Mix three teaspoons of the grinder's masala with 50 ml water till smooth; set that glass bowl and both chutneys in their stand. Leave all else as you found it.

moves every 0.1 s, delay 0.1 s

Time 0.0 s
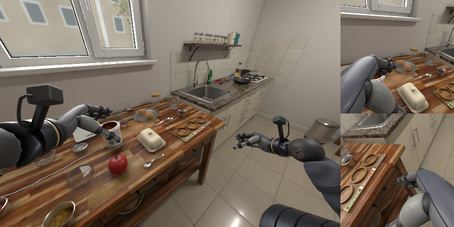C529 R579596350428558538557518580096t515488623i521606624m504606625r487607622l472604602e616602242 L454549320551566555550528418096t515512623i521394624m504394625r487393622l472396602e382575254 E473529

hold
R500498500 L500498500
R500494500e500494500 L500494500e500494500
R500488500e500488499 L500488500e500488499
R500483499e500482499 L500483499e500483499
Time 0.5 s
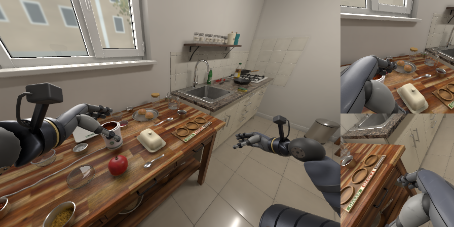C529 R579596350428558538557518580096t515488623i521606624m504606625r487607622l472604602e616603242 L454549320551566555550528418096t515512623i521394624m504394625r487393622l472396602e382576254 E473529

R500478499e500480501 L500479499e500479501
R500473500e501478503 L500474500e501475502
R500474500e501477502 L500474500e501475502
R500478500e500478500 L500477500e500478500
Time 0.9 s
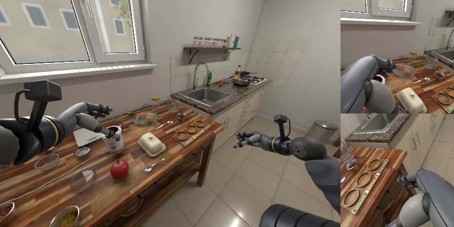C529 R579594350428558538557518580096t515488623i521606624m504606625r487607622l472604602e616603243 L454547320551566555550528418096t515512623i521394624m504394625r487393622l472396602e382576254 E473529

R500480500e500479499 L500479500e500479500
R500479500e500479500 L500479500e500480500
R500479500e500479500 L500479500e500479500
R500479500e500479500 L500479500e500479500
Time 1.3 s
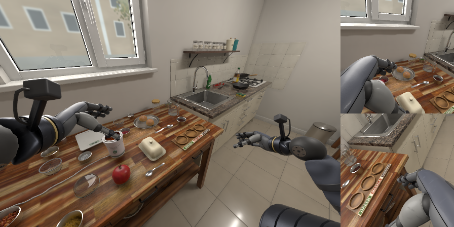C529 R579594350428558538557518580096t515488623i521606624m504606625r487607622l472604602e616602243 L454547320551566555550528418096t515512623i521394624m504394625r487393622l472396602e382575255 E473529

R500480500e500480499 L500481500e500480499
R500480500e500480499 L500480499e500480499
R499479500e500479500 L500478499e500479500
R500479500e500479500 L500479500e500479500
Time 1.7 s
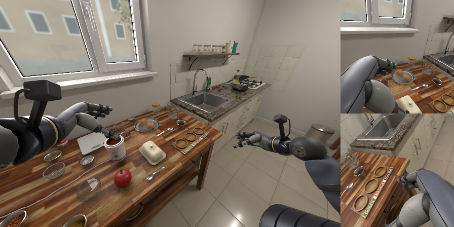C529 R579594350428558538557518580096t515488623i521606624m504606625r487607622l472604602e616602243 L454547320551566555550528418096t515512623i521394624m504394625r487393622l472396602e382575254 E473529

R500479500e500479500 L500480500e500480500
R500479500e500479500 L499479500e500479500
R500479499e500479499 L500479500e500479500
R500480499e500480499 L500480500e500480499
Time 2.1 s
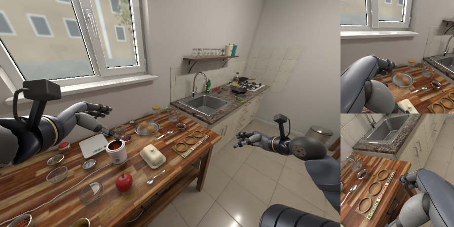C529 R579594351428558538557518580096t515488623i521606624m504606625r487607622l472604602e616601243 L454547320551566555550528418096t515512623i521394624m504394625r487393622l472396602e382574254 E473529

R500483500e499481498 L500483500e499483498
R500488500e498484497 L500488500e499487497
hold
hold
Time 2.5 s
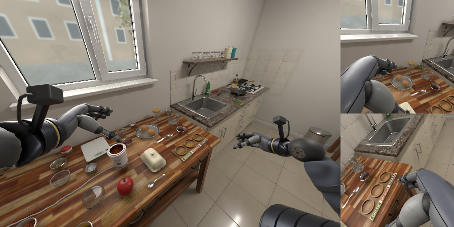C529 R579596350428558538557518580096t515488623i521606624m504606625r487607622l472604602e616602242 L454549320551566555550529418096t515512623i521394624m504394625r487393622l472396602e382575254 E473529

hold
L499498500
hold
hold
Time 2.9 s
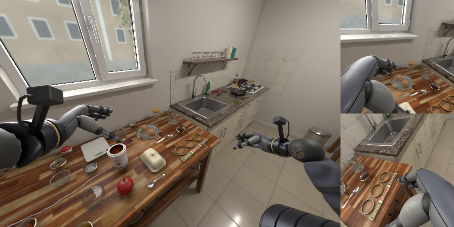C529 R579596350428558538557518580096t515488623i521606624m504606625r487607622l472604602e615602242 L454549320551566555550528418096t515512623i521394624m504394625r487393622l472396602e382576254 E473529

E512504
R499499500 E538513
E571524
E602534
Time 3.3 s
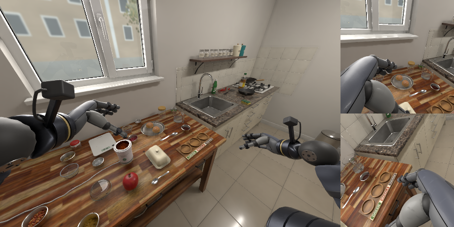C530 R585596346430558542561518577096t515488623i521606624m504606625r487607622l472604602e616601236 L459549322554566552546528416096t515512623i521394624m504394625r487393622l472396602e383575260 E476530

E619540
E619540
E601535
E568523
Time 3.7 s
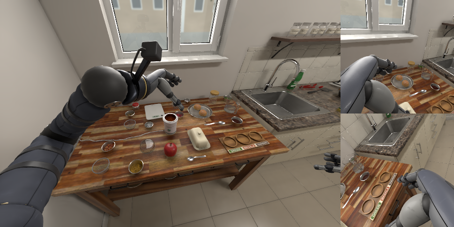C539 R630592297456558568589518542096t515488623i521606624m504606625r487607622l472604602e609598184 L506545331571566523504528404096t515512623i521394624m504394625r487393622l472396602e410571309 E502539

hold
hold
hold
hold
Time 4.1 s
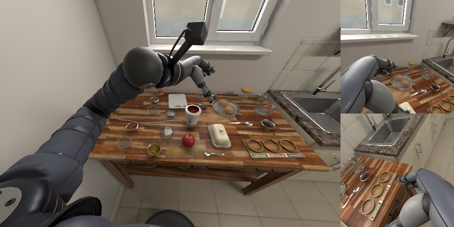C544 R642590265473558577596518520096t515488623i521606624m504606625r487607622l472604602e596596161 L530543328575566506482528406096t515512623i521394624m504394625r487393622l472396602e432570328 E516544

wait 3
B500500498
B500500493
B500500486
B500500479
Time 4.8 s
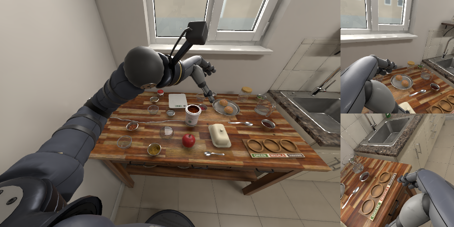C544 R642590265473558577596518520096t515488623i521606624m504606625r487607622l472604602e595596160 L530543327575566505482528406096t515512623i521394624m504394625r487393622l472396602e432570328 E516544

R501500499 L501500499 B500500473
B500500467
L501500499 B500500461
R500500499 B500500455
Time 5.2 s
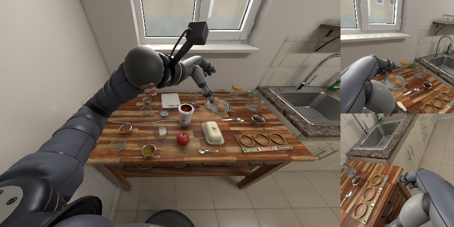C544 R642590265473558577596518520096t515488623i521606624m504606625r487607622l472604602e596596160 L530543327575566505482528406096t515512623i521394624m504394625r487393622l472396602e432570328 E516544

B500500450
R500500499 B500500445
R500500499 L501499500 B500500440
B500500436
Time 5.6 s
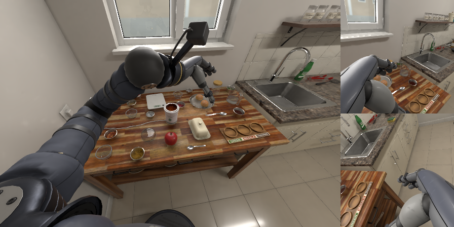C544 R642590265473558577596518520096t515488623i521606624m504606625r487607622l472604602e595596160 L530543327575566505482528406096t515512623i521394624m504394625r487393622l472396602e432570328 E516544

B500500432
L500500499 B500500428
R500499499 B500500424
B500500421
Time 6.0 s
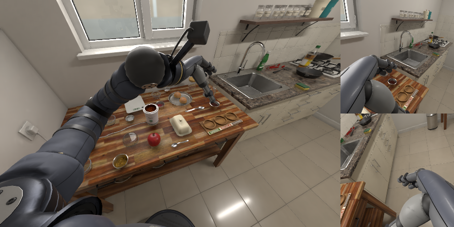C544 R642590264473558577596518520096t515488623i521606624m504606625r487607622l472604602e594596157 L530543327575566505482528406096t515512623i521394624m504394625r487393622l472396602e436569330 E516544

R500500499 B500500419
B500500417
B500500416
B500500415
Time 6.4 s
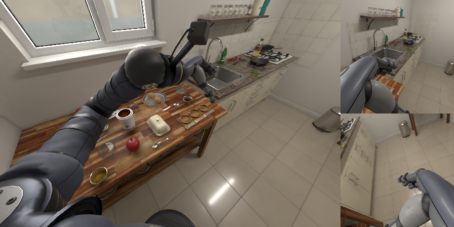C544 R642590264473558577596518520096t515488623i521606624m504606625r487607622l472604602e595596160 L530543327575566505482528406096t515512623i521394624m504394625r487393622l472396602e432569328 E516544

B500500415
B500500414
B500500415
B500500416
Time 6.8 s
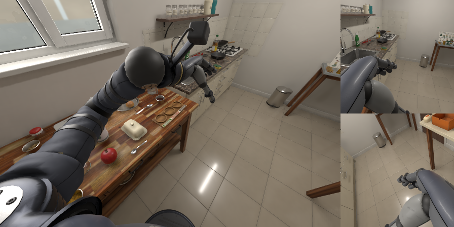C544 R642590264473558577596518520096t515488623i521606624m504606625r487607622l472604602e595596160 L530543327575566505482528406096t515512623i521394624m504394625r487393622l472396602e432569328 E516544

B500500418
B500500420
B500500422
B500500425
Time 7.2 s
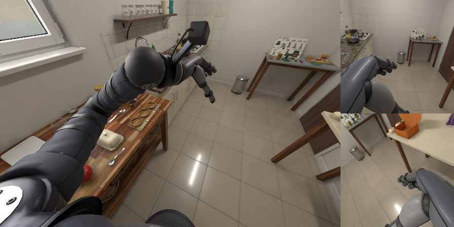C544 R642590264473558577596518520096t515488623i521606624m504606625r487607622l472604602e595596160 L530543327575566505482528406096t515512623i521394624m504394625r487393622l472396602e432569328 E516544

B500500429
B500500434
B500500438
B500500442
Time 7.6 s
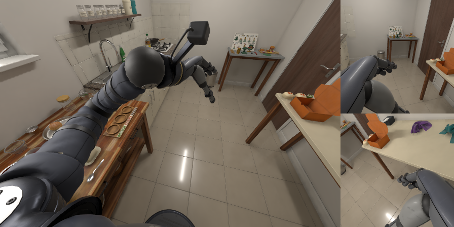C544 R642590264473558577596518520096t515488623i521606624m504606625r487607622l472604602e595596160 L530543327575566505482528406096t515512623i521394624m504394625r487393622l472396602e432569328 E516544

B500500447
R500500501 L499500500 B500500452
B500500458
B500500464
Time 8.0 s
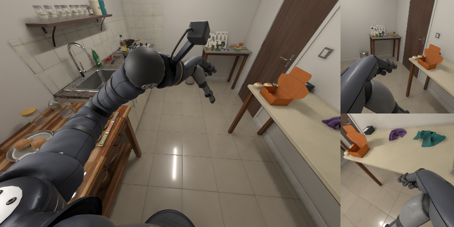C544 R643590264473558577596518520096t515488623i521606624m504606625r487607622l472604602e595596160 L530543327575566505482528406096t515512623i521394624m504394625r487393622l472396602e432569328 E516544

B500500470
R499499501 B500500476
L499500501 B500500482
R499500501 L498500501 B500500489
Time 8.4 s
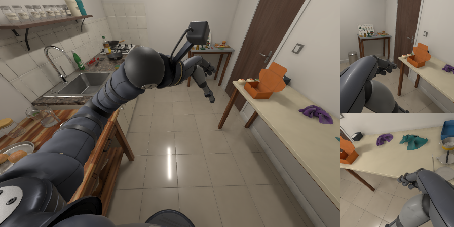C544 R643590265473558577596518520096t515488623i521606624m504606625r487607622l472604602e595596160 L530543327575566505482528406096t515512623i521394624m504394625r487393622l472396602e432569328 E516544

hold
B502500502
B507500510
B513500518
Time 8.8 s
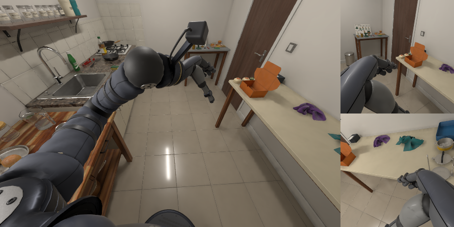C544 R642590265473558577596518520096t515488623i521606624m504606625r487607622l472604602e596596161 L530543327575566506482529406096t515512623i521394624m504394625r487393622l472396602e432570328 E516544

B519500526
R500501505 B524501533
B529501541
B534501546
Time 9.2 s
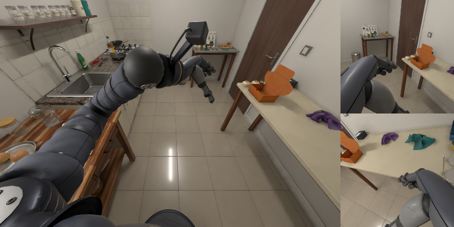C544 R642590265473558577596518520096t515488623i521606624m504606625r487607622l472604602e595596161 L530543327575566506482529406096t515512623i521394624m504394625r487393622l472396602e432570328 E516544

R499499501 L498500501 B539502551
B543502559
B547503563
B550503567
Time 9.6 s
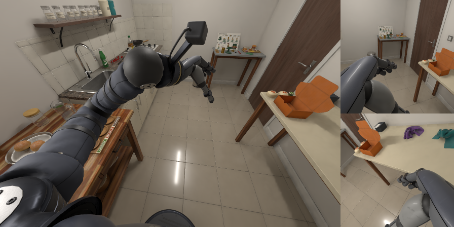C544 R642590265473558577596518520096t515488623i521606624m504606625r487607622l472604602e596596161 L530543328575566506482529406096t515512623i521394624m504394625r487393622l472396602e431570328 E516544

B553504572
B556504575
R498499501 B559504577
B560505579
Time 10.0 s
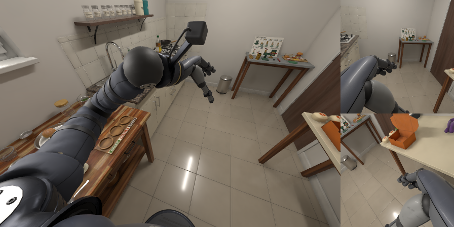C544 R642590265473558577596518520096t515488623i521606624m504606625r487607622l472604602e596596161 L530543328575566506482529406096t515512623i521394624m504394625r487393622l472396602e431570328 E516544

B561505583
B562505583
R498499500 B562505582
B562505582
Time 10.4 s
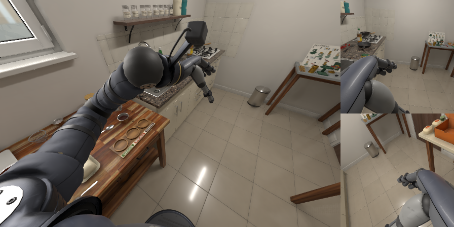C544 R642590265473558577596518520096t515488623i521606624m504606625r487607622l472604602e596596161 L530543327575566505482528406096t515512623i521394624m504394625r487393622l472396602e431570328 E516544

B561505581
L498500500 B559505579
B557505577
B555504572
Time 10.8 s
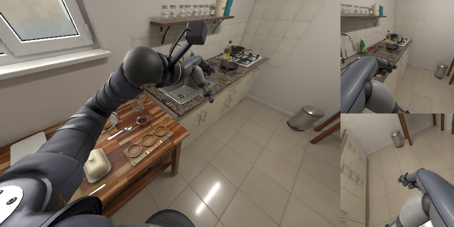C544 R642590265473558577596518520096t515488623i521606624m504606625r487607622l472604602e595596160 L529543327574566505482528406096t515512623i521394624m504394625r487393622l472396602e431570328 E516544

B553504568
B549504565
B545504561
B541503554
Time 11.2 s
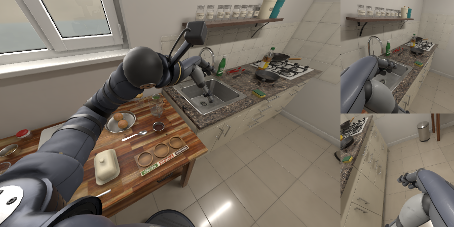C544 R642590265473558577596518520096t515488623i521606624m504606625r487607622l472604602e596596160 L529543327575566505482528406096t515512623i521394624m504394625r487393622l472396602e431570327 E516544

L499499498 B537503547
R499499497 B532502541
B527502534
B522502526
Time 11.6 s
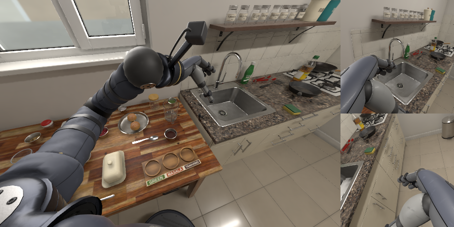C544 R642590265473558577596518520096t515488623i521606624m504606625r487607622l472604602e596596160 L530543327575566505482528406096t515512623i521394624m504394625r487393622l472396602e432570327 E516544

B517501519
L500499497 B511501511
R500500497 L501499497 B505501506
hold
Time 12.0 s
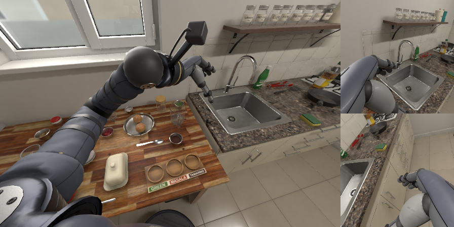C544 R642590265473558577596518520096t515488623i521606624m504606625r487607622l472604602e596596160 L530543327575566505482528406096t515512623i521394624m504394625r487393622l472396602e432570327 E516544

hold
hold
hold
R500500501
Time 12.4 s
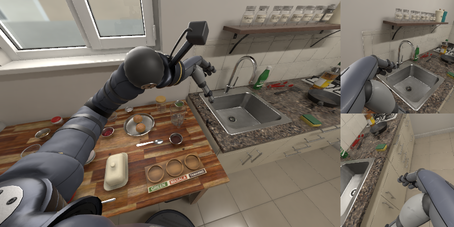C544 R642590265473558577596518520096t515488623i521606624m504606625r487607622l472604602e596596161 L530543327575566506482529406096t515512623i521394624m504394625r487393622l472396602e432570328 E516544

hold
hold
hold
hold
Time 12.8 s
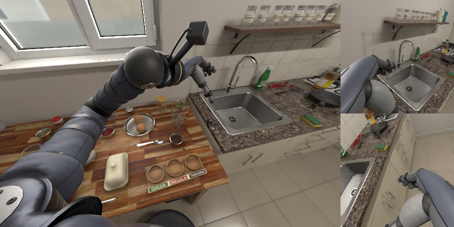C544 R642590265473558577596518520096t515488623i521606624m504606625r487607622l472604602e595596160 L530543327575566505482528406096t515512623i521394624m504394625r487393622l472396602e432570328 E516544

B500500500
hold
Li501500500r500511501l500502501
Li502500500m501500500r500542494l502524507
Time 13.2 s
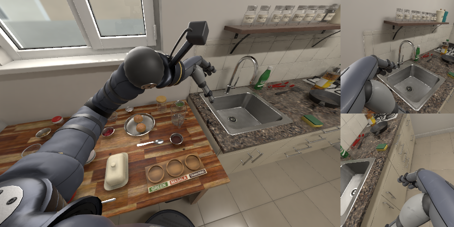C544 R642590265473558577596518520096t515488623i521606624m504606625r487607622l472604602e595596160 L530543327575566505482528406096t515512623i521394624m504394625r487393622l472396602e432570328 E516544

Lm502500500r502564467l506554496
Li502500500r503552448l507562468
Lr502525456l504538454
Ll502512462
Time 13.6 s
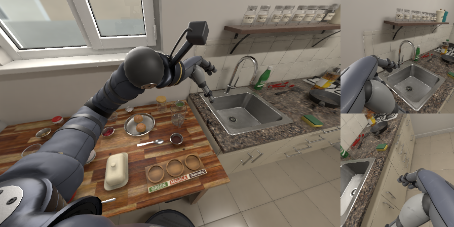C544 R642590265473558577596518520096t515488623i521606624m504606625r487607622l472604602e595596160 L530543327575566505482528406096t515512623i523395624m506394625r489457592l477449598e432570328 E516544

Lr500500495l500500484
Lr500499495l501500494
L494504503499499500500l500500498
L485510507498497499500
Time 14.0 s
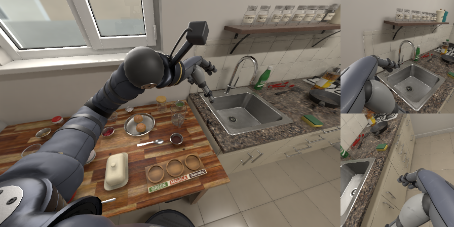C544 R642590265473558577596518520096t515488623i521606624m504606625r487607622l472604602e595596160 L530543327575566505482528406096t515512623i524395624m506394625r490461570l478462561e432570328 E516544

L473517513496495499500
L463523518495493499500
L457528520494491499500
L456529520494491499500
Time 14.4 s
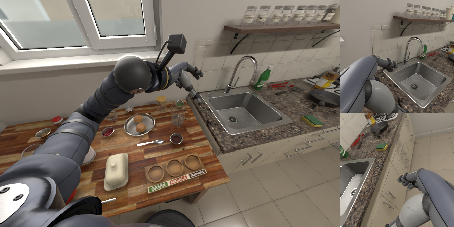C544 R642590265473558577596518520096t515488623i521606624m504606625r487607622l472604602e595596160 L520550333575566507489524404096t515512623i524395624m506394625r490460566l478461560e420576323 E516544

L457528521494491499500e449512468
L457528521494491499500
L457529521495490500500
L457529520495490501500
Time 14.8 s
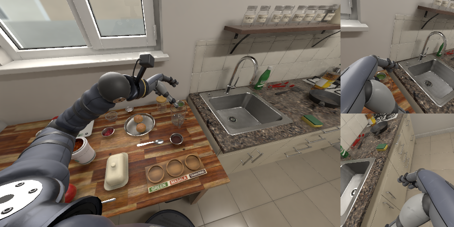C544 R642590265473558577596518520096t515488623i521606624m504606625r487607622l472604602e595596160 L501563342575565512502515401096t515512623i524395624m506394625r490460566l478461560e399582310 E516544

L457528521495491501500
L457528521496491501500
L458529521496490502500
L458529521496490502500e473476470
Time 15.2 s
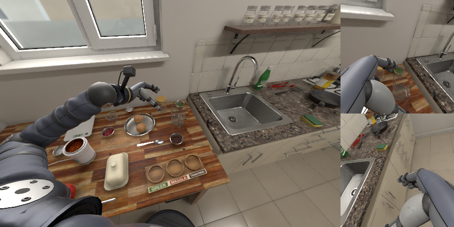C544 R642590265473558577596518520096t515488623i521606624m504606625r487607622l472604602e595596160 L484574350573567516514508401096t515512623i524395624m506394625r490460566l478461560e382579293 E516544

L458528521496490502500
L457528520496490503500
L457528520496490503500
L457528521497491504500
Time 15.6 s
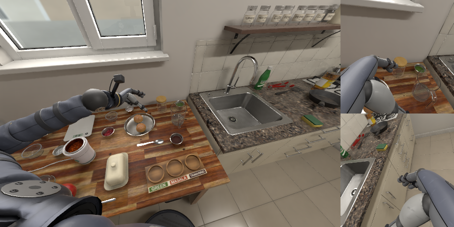C544 R642590265473558577596518520096t515488623i521606624m504606625r487607622l472604602e596596160 L463588360567571523530503405096t515512623i524395624m506394625r490460566l478461560e372568282 E516544

L458528521497491504500
L458528521497490504500
L458528521497490505500
L458528521497491506500
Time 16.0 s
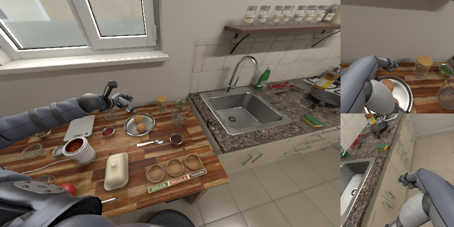C544 R642590265473558577596518520096t515488623i521606624m504606625r487607622l472604602e595596160 L445600370559575529543500410096t515512623i524395624m506394625r490460566l478461560e369560277 E516544

L458528521497491506500
L458528521497491506500
L458528521497491507500
L459528521497492507500
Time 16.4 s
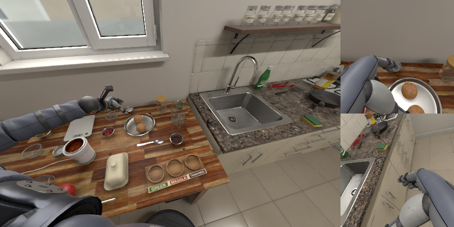C544 R642590265473558577596518520096t515488623i521606624m504606625r487607622l472604602e596596160 L428611378550580532553500415096t515512623i524395624m506394625r490460566l478461560e369564277 E516544

L459528521497492507500
L458528521497492508500
L458528521498492508500
L459528522498492508500e513522513
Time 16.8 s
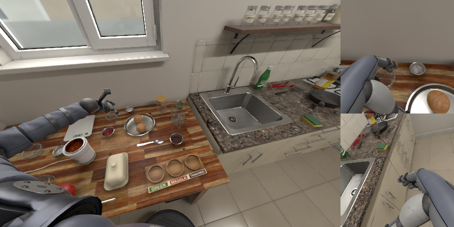C544 R642590265473558577596518520096t515488623i521606624m504606625r487607622l472604602e596596160 L409623387538586533563502422096t515512623i524395624m506394625r490460566l478461560e372573280 E516544

L459528522497493509500
L459527522497493509500
L465524519498494508500
L473518515499495507500
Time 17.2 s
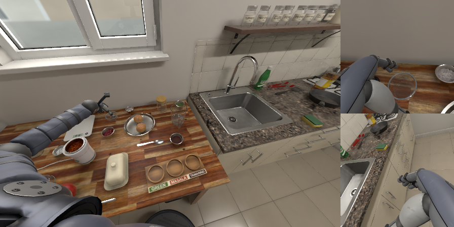C544 R642590265473558577596518520096t515488623i521606624m504606625r487607622l472604602e596596160 L388637398522592532571507430096t515512623i524395624m506394625r490460566l478461560e379583286 E516544

L484511508499497505500
L494503503
L499499501
hold
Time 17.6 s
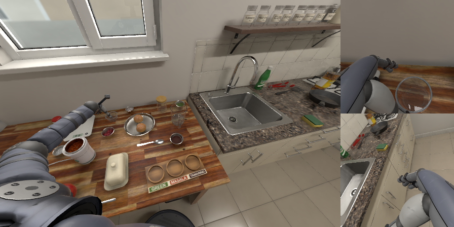C544 R642590265473558577596518520096t515488623i521606624m504606625r487607622l472604602e596596160 L380643402514594531573511433096t515512623i524395624m506394625r490460566l478461560e383587290 E516544

hold
L500504501
L501510503
L503518505
